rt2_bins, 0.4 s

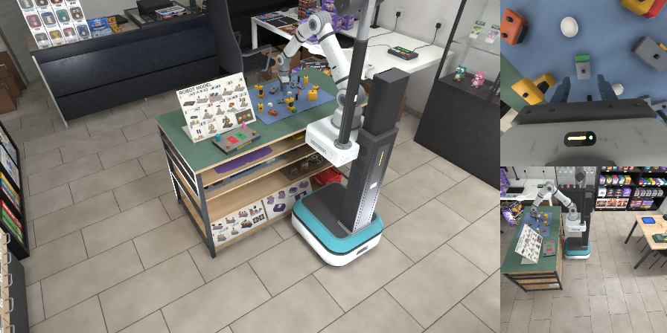R 577 54 85, 0 0 -100, 94 -35 0, 52. Base. Camera -994 1189 1120, 66 -36 -65, -51 -86 -4

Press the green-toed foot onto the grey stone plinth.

0 128 128 91 128 128 128 134 128 128 128
